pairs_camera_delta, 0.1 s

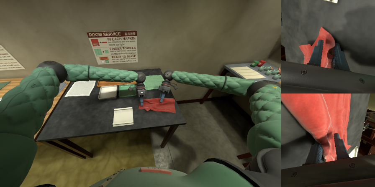R 166 55 775, -28 95 14, 9 17 -98, 26. L 9 81 765, 7 97 25, -9 -24 97, 22. Base. Head -7 46. Camera 1432, 0 -69 -72

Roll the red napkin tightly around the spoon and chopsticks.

R: position x=+1 y=-3 z=+0 rotation rx=+0.4 ry=+0.0 rz=+0.0 | L: position x=-2 y=-2 z=+0 rotation rx=+0.4 ry=+0.0 rz=+0.0 | base forward=+0 left=+0 turn_left=+0.0 | head pan=-0.1 tilt=+0.0
